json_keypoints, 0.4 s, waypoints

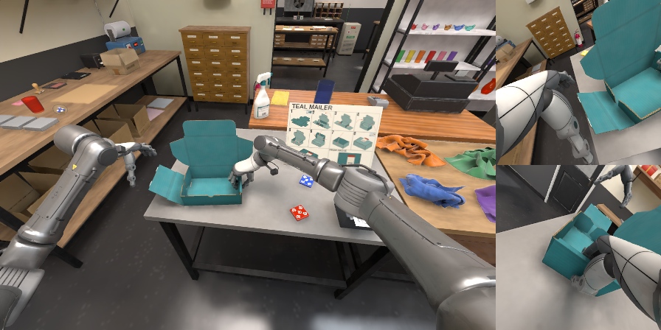R 692 64 28, -1 12 -99, -11 99 12, 11, tips 17 41 131, 24 67 134, 6 68 133, -11 67 131. L 630 408 171, 0 -19 -98, -100 -3 1, 104, tips 7 27 126, 25 -131 122, 7 -132 122, -12 -132 119. Base. Head 3 42. Camera 138 5 663, 74 4 -68, 5 -100 0
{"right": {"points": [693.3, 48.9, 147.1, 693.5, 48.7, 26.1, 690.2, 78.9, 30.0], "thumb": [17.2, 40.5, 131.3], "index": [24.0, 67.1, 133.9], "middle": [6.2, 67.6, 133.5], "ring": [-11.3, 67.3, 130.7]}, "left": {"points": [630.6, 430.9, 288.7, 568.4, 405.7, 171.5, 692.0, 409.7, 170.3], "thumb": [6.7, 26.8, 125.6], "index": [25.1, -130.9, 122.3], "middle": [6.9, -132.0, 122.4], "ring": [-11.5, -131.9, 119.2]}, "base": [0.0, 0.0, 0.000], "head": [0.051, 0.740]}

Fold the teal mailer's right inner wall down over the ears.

{"right": {"points": [692.4, 43.7, 141.5, 691.4, 54.3, 21.5, 689.4, 73.9, 24.9], "thumb": [18.5, 68.0, 119.3], "index": [22.0, 47.5, 126.8], "middle": [6.4, 58.1, 130.1], "ring": [-11.3, 61.4, 128.7]}, "left": {"points": [631.0, 431.6, 288.0, 568.8, 406.3, 170.9, 692.4, 410.3, 169.7], "thumb": [6.7, 29.9, 123.6], "index": [25.1, -130.1, 122.4], "middle": [6.9, -132.4, 122.5], "ring": [-11.5, -131.3, 120.1]}}
